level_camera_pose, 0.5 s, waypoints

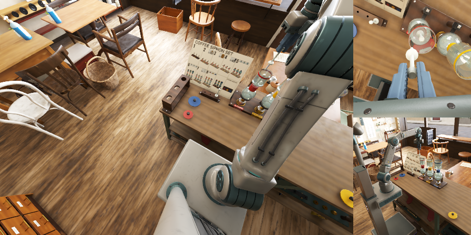R 451 315 490, 1 100 1, 100 -1 -1, 13. Base. Camera 1521, 0 89 45, 100 0 0
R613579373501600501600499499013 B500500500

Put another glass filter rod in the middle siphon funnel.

R648575357502600502600498498000
